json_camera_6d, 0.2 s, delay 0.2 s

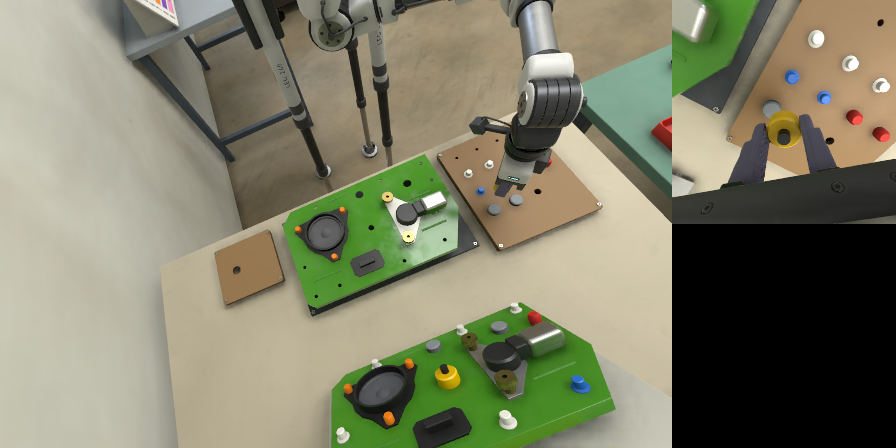R 351 -85 646, 20 40 90, 41 -86 29, 33. Base. Camera 705, -20 -39 -90
{"arm": {"position": [0.351, -0.085, 0.646], "rotation": [-0.891, -0.307, 0.334, 0.408, -0.865, 0.294], "gripper": 0.033}, "base": [0.000, 0.000, 0.000]}

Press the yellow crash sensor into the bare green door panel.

{"arm": {"position": [0.249, -0.066, 0.642], "rotation": [-0.892, -0.309, 0.330, 0.409, -0.863, 0.296], "gripper": 0.000}, "base": [0.000, 0.000, 0.000]}
